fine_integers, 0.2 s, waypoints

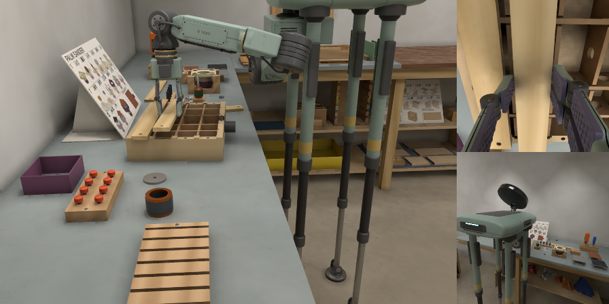R 547 265 106, 0 6 -100, -100 5 0, 43. Base. Camera 421 1468 455, -4 -93 -38, -100 4 -1
54711,26547,10605,-21346,22430,733,4313,0,0,0

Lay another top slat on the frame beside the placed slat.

54713,26536,10410,-21340,22415,761,3390,7,-26,-4
